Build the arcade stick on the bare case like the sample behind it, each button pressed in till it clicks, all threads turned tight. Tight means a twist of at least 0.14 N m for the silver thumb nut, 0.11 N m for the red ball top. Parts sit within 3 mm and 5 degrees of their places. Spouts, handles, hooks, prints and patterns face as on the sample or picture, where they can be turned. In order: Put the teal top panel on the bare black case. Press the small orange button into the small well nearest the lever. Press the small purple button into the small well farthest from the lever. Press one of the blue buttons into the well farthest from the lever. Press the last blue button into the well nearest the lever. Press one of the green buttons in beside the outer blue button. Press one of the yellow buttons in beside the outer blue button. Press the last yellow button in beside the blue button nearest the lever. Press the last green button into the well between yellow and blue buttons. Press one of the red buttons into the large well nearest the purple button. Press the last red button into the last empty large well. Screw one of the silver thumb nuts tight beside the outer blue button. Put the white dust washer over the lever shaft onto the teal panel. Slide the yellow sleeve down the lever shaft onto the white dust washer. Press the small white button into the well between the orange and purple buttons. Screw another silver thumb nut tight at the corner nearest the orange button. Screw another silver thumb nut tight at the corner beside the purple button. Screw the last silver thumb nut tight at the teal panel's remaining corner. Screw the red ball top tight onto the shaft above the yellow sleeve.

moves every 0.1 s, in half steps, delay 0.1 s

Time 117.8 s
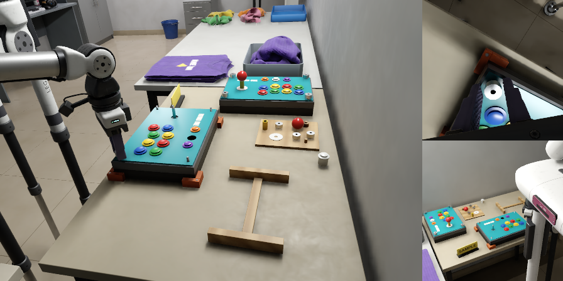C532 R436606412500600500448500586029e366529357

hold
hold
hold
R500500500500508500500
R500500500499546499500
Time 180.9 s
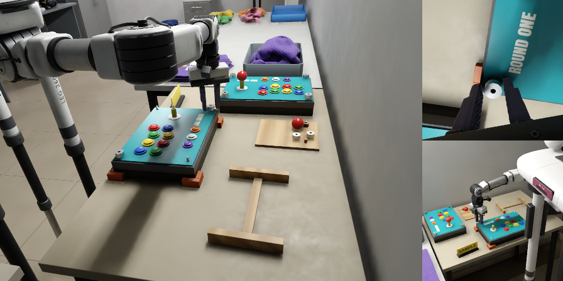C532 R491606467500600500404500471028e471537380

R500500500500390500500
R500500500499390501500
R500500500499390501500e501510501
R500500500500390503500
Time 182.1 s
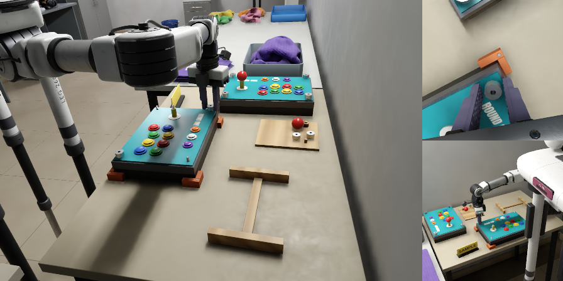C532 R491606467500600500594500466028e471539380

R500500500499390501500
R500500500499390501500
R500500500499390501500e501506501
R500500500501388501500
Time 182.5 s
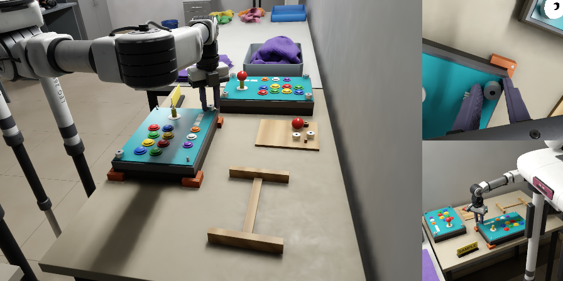C532 R491606467500600500589500546028e471539380

R500500500501388501500
R499500499499390501500
R500500500499390501500
R500500500499390501500e500504500
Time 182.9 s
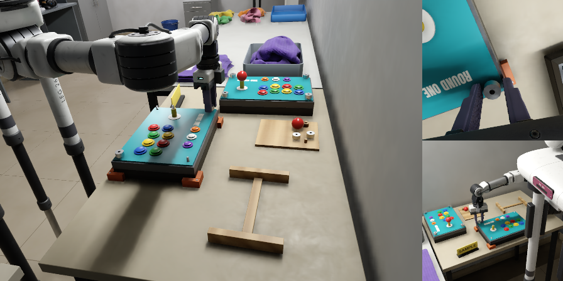C532 R491606467500600500526500597028e471539379

R500500500501390501500
R500500500501388501500
R500500500500388500500
R500502500499390501500
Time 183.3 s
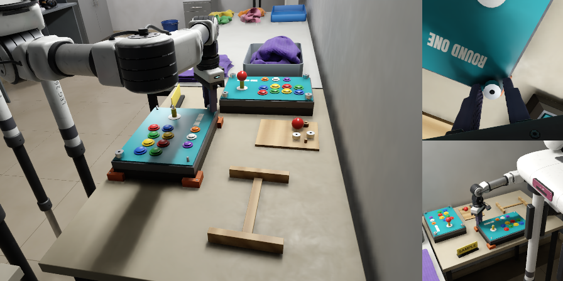C532 R491606467500600501446499584028e471540379

R500500500499406501500
R500500500500448500500
hold
hold
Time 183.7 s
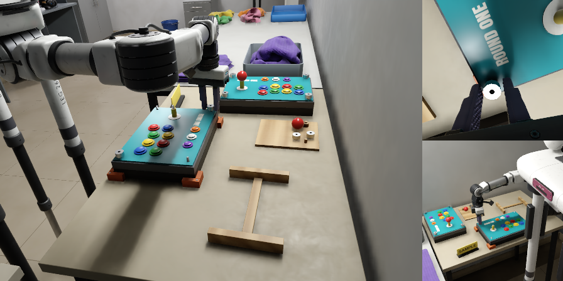C532 R491606467500600500406500535028e471540379

R500500500500500500472
hold
hold
hold
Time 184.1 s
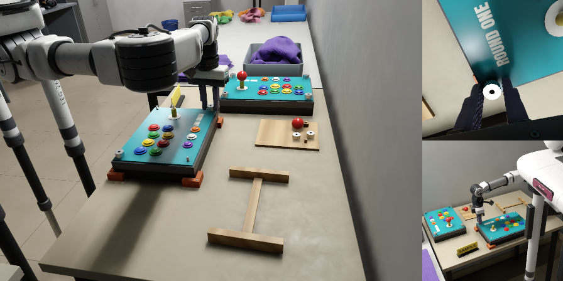C532 R491606467500600500406500534021e471540379

R500500500500518500500
R500500500500560500500
R499500501500596500500e501506501
R499500501500610500500
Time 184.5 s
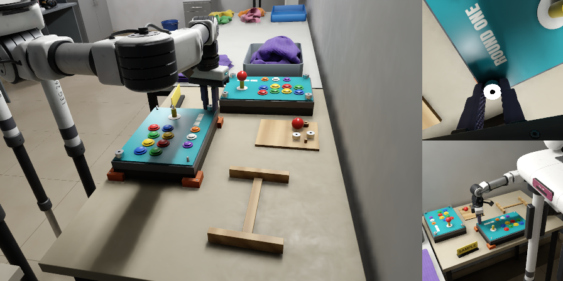C532 R491606467500600500415500552021e471540379

R499500501500612497500
R499500501500610497500
R499500501500610500500
R499500501500612500500
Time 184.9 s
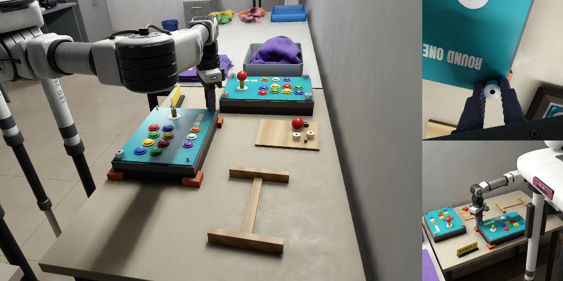C532 R491606467500600500481500598021e471540379

R499500501500612497500
R499500501500610497500
R499500501500610500500
R499500501501610499500e500508500
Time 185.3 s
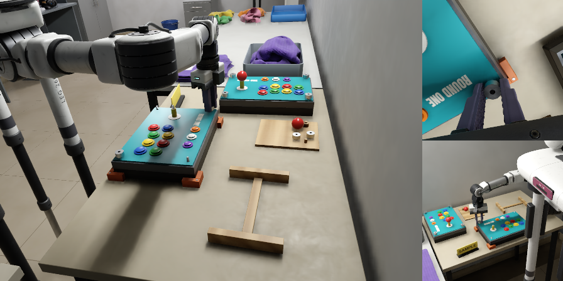C532 R491606467500600500560500580021e471539379

R500500503501612499500
R500500503501612499500
R500500503501610499500
R500500503501610499500
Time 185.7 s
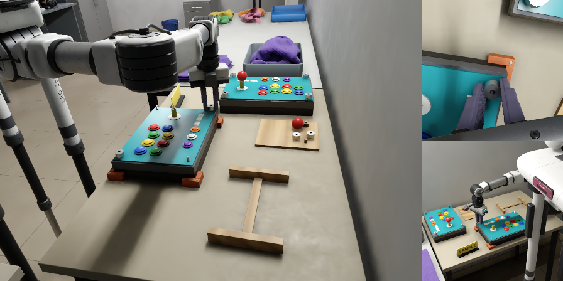C532 R491606467500600500600500509021e471540379

R500500503500612497500
R500500503500612497500
R500500503500610497500
R500500503500610497500
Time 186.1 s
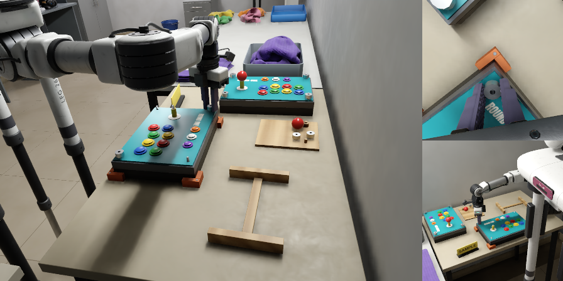C532 R491606467499600500574500432021e471539379

R501500501500612497500
R501500501500612497500
R501500501500610497500
R501500501499610499500
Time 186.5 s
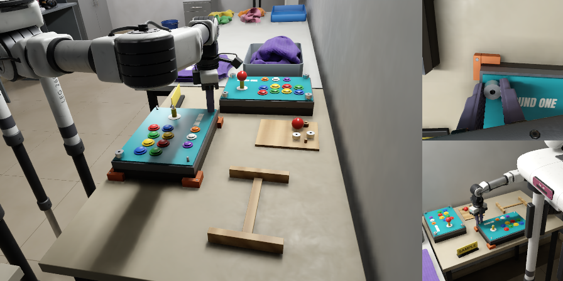C532 R491606467499600500499500400021e471539379

R501500501499612499500e501504501
R501500501499612499500
R501500501499610499500
R500500500500610497500
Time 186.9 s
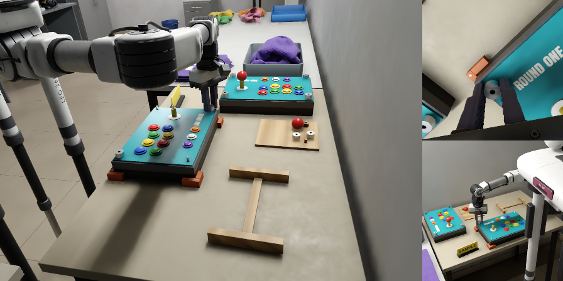C532 R491606467500600500426500433021e471539379

R500500500500594497500
R500500500500552500500
R500500500500516500500
hold
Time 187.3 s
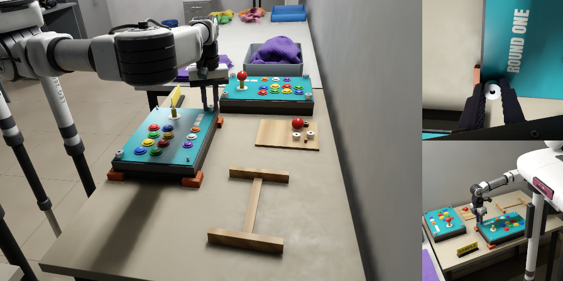C532 R491606467500600500400500490021e471538380

hold
R500500500500500500510
R500500500500500500508
hold
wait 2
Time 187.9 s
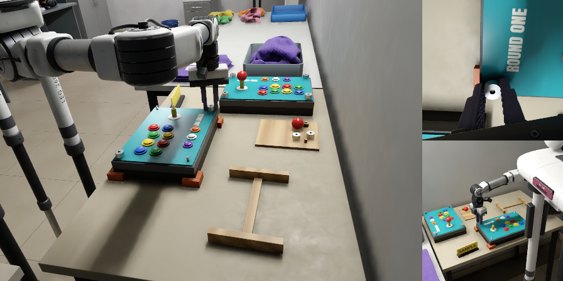C532 R491606467500600500400500491027e471538380

hold
R500500500500482500500
R500500500500440500500
R500500500500404500500
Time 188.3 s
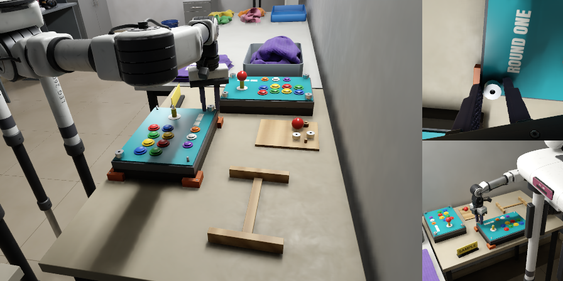C532 R491606467500600500402500480028e471538380

R500500500499392501500
R500498500499390501500e500504500
R500500500501388501500
R500500500501388501500
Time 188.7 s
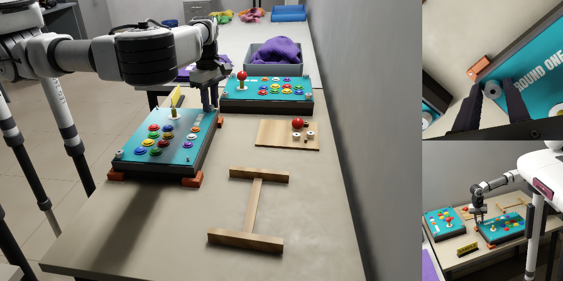C532 R491606467500600500447500415028e471538380

R500498500500388500500
R499500501499388501500
R500500500499390501500
R500500500500390500500
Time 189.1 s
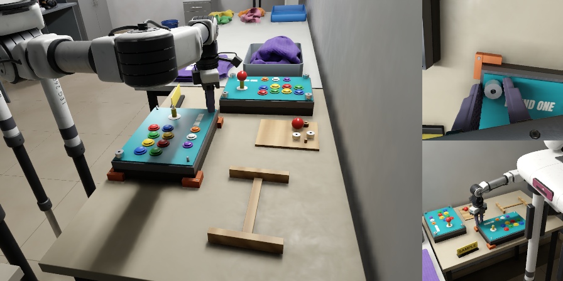C532 R491606467500600500527500404028e471538380

R500500500501388501500
R500500500500388503500e501512501
R500500500499390501500
R500502500500390500500
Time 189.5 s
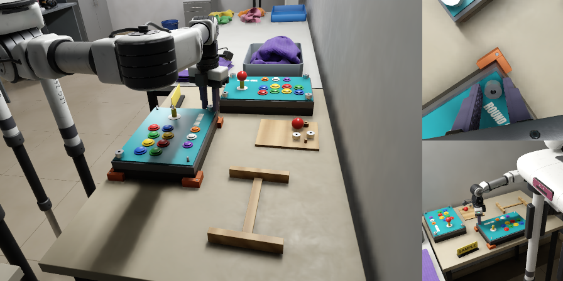C532 R491606467500600500590500456028e471539379

R500502500500388500500
R500500500500388503500
R500500500500388503500
R500500500500390500500
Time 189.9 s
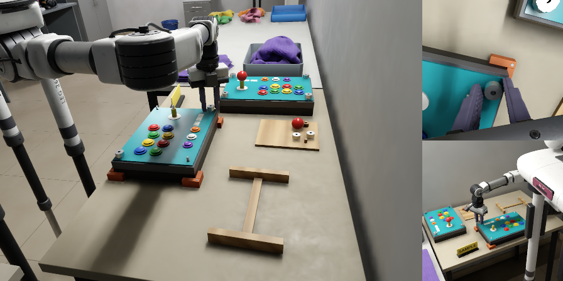C532 R491606467500600500593500537028e471539379

R500500500500390500500
R500500500500388503500e500506500
R500500500500388503500
R500500500500390500500
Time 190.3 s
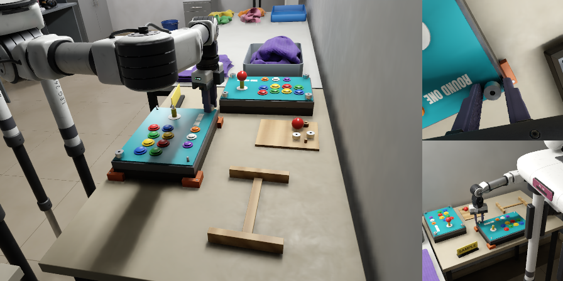C532 R491606467500600500535500594028e471540379

R500498500500390500500
R500500500499388501500
R500500500499388501500
R500500500499388501500
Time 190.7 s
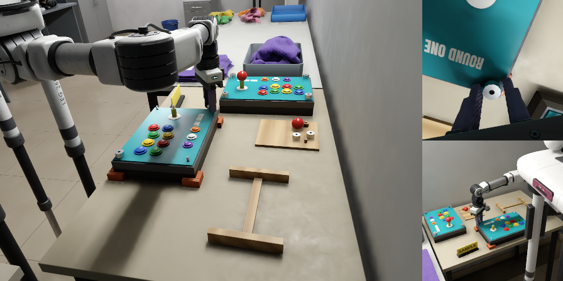C532 R491606467500600500454500589028e471540379

R500500500500390503500
R500500500501406501500
R500500500500448500500
hold
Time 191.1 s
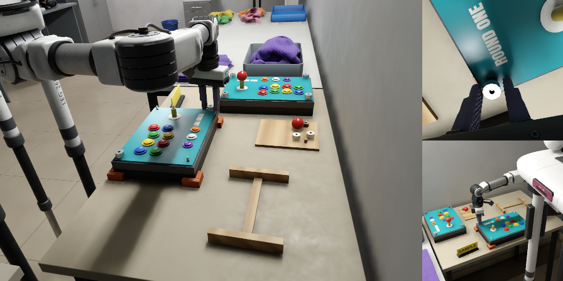C532 R491606467500600500407500536028e471540379

hold
R500502500500502500471
hold
R500500500500500500500
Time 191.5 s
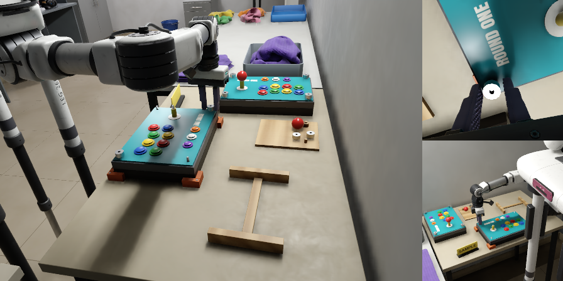C532 R491606467500600500406500534028e471540380

hold
hold
hold
R500500500500516500500
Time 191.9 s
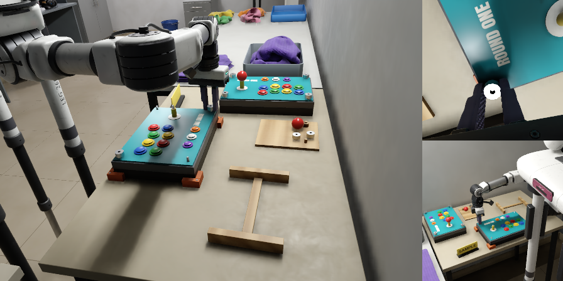C532 R491606467500600500406500534020e471540380

R500500500500560500500e500510497
R500500500501596499500
R500500500501610499500
R499500501500610500500
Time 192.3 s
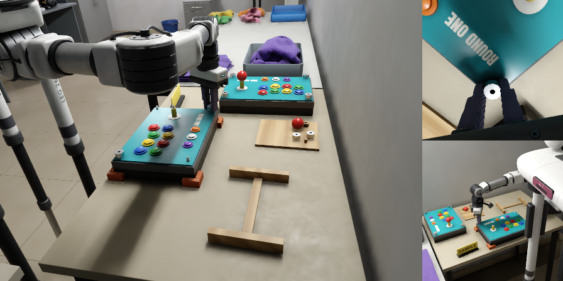C532 R491606467500600500434500575020e471541379

R499500501500610500500
R499500501501612499500
R499500501500612497500
R499500501500610500500
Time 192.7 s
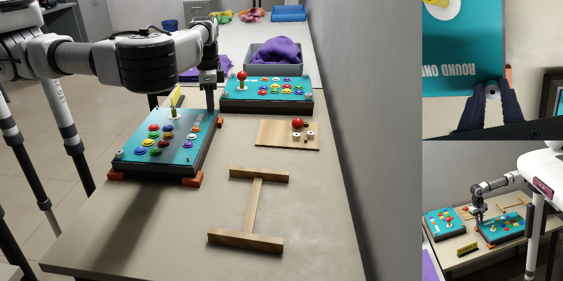C532 R491606467500600500511500599020e471540379

R499500501500610500500
R499500501501612499500
R499500501501612499500
R499500501501610499500
